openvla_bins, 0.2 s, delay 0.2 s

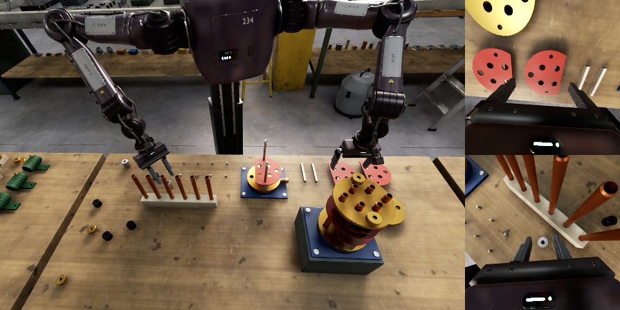R -252 81 830, 38 84 40, -72 54 -44, 44. L 438 37 836, 4 61 79, -100 1 5, 110. Base. Camera 736, -4 -67 -75

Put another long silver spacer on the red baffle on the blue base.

128 128 128 128 128 128 101 128 128 128 128 128 128 255 128 128 128
